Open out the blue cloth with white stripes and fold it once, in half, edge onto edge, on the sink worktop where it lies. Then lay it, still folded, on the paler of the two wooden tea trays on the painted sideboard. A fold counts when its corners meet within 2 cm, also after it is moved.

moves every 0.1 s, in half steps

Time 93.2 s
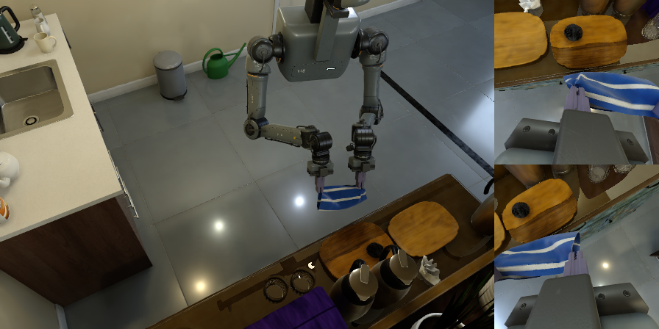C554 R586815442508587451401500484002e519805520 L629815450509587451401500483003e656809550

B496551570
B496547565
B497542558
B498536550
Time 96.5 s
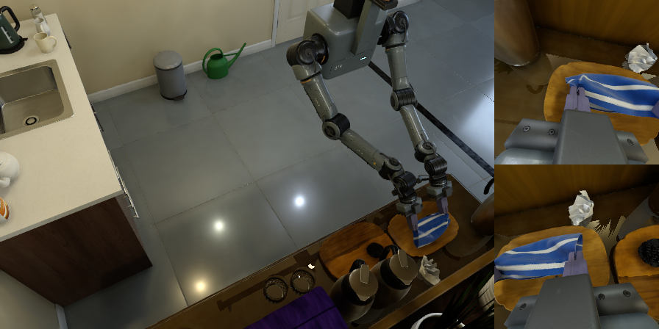C554 R679843412530575442411500453002e600790510 L717843433531575442412500453003e686790554

R491558514506498503500 L493558515506498503500
R487550524507500504500 L488552525508500506500
R487542524507500504500 L488542525508500506500
R491532520507500504500 L491530520507500502500
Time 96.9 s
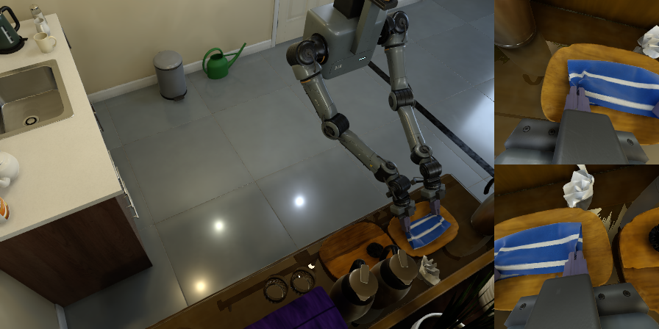C554 R676853417528579446412500453002e600791511 L715853438528579446412500453003e684791554

R491522514506500503500 L491522514507500502500
R493514510504500502500 L494516508
R496510507 L497510506
hold
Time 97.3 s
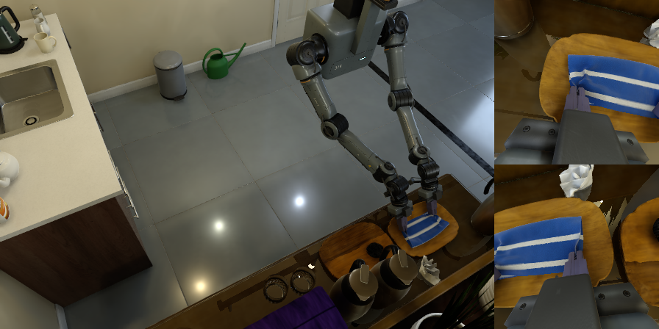C554 R675856419527581448412500453002e600792512 L714856439528581448412500453003e684792555

hold
hold
R499500499500500500522 L501500501501500501521
R496502498 L503500503
R494502497 L504500504
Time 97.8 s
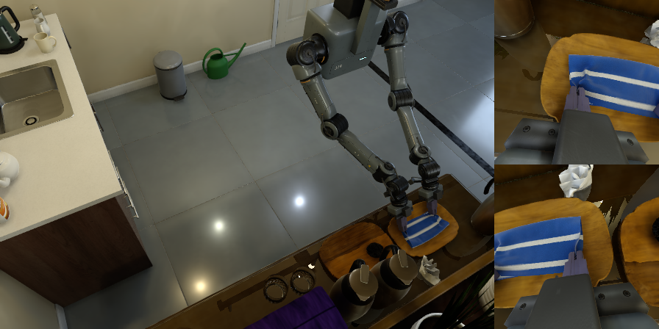C554 R675856419527581448412500453002e599792512 L714856440527581448412500453003e684792555

R492500497 L506502506
R490500496501498501500 L507500504
R492496497 L507496504
R493482498503500500500 L506482506501500501500
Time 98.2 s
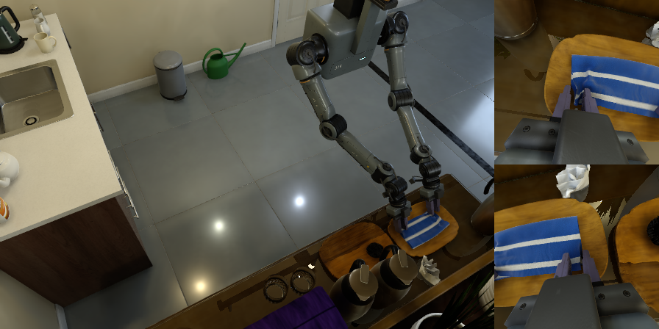C554 R673856418527581448412500453024e598793512 L715856440527581448412500453024e684793556

R493468504 L501468510504500502500
R491450511506500503500 L497450514506500503500
R488438520508500506500 L491438520507500504500
R484426529510500504500 L485426531510500504500
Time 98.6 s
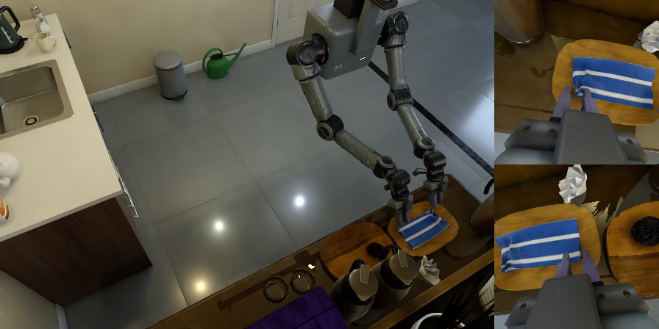C554 R670843421525584453412500453024e596796513 L714843445525584452412500453024e685796560

R478422538511500506500 L481422541511498506500
R478434535508500506500 L484434538510498504500
R484452526506500503500 L488452528506500503500
R491474514504500502500 L494474514
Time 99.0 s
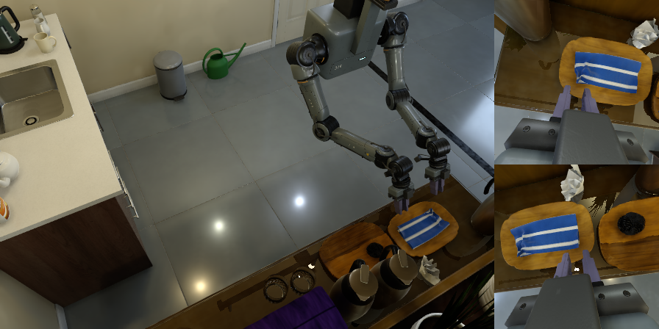C554 R666830428523587457412500453024e592799515 L711830452523587457412499453024e686799563

L498494504503500500500
hold
L499500499
R503502500500500500476 L499504499500500500476
